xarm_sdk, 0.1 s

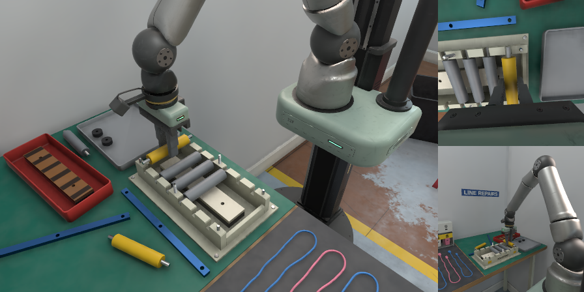R 492 -95 69, 0 0 -100, 2 -100 0, 23. Base. Camera 786 392 539, -52 -57 -64, -73 68 -1
arm.set_servo_cartesian([491.6, -95.4, 69.3, 180.0, 0.1, 1.3])
arm.set_gripper_position(176)
base.move(0.0, 0.0, 0.0)

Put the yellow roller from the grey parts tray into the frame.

arm.set_servo_cartesian([491.6, -95.4, 66.3, 180.0, 0.1, 0.8])
arm.set_gripper_position(0)
base.move(0.0, 0.2, 0.0)
